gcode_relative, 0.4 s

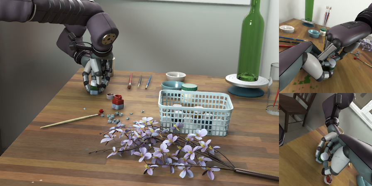R 649 -192 28, 0 9 -100, 11 99 9, 11, tips 8 23 122, 20 60 122, 7 37 66, -9 36 57, -23 35 52. L 657 -189 16, -12 -78 -62, -98 17 -2, 14, tips 15 -14 139, 15 -49 142, 7 -38 66, -9 -36 58, -23 -36 52. Camera 450 -1665 473, 22 93 -30, 97 -22 4

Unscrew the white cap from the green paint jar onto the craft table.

T1 G91 G1 X0.3 Y0.1 Z-0.1 A0.0 B-0.1 C-0.4 S18.1
T1 M100 (thumb) 5.5 -2.9 0.0
T1 M100 (index) -6.2 6.2 -0.1
T1 M100 (middle) 0.0 -2.0 11.0
T1 M100 (ring) 0.0 -2.7 9.0
T1 M100 (little) 0.6 -2.2 8.9
T2 G91 G1 X0.0 Y0.0 Z-0.1 A-0.1 B0.1 C0.2 S0.1
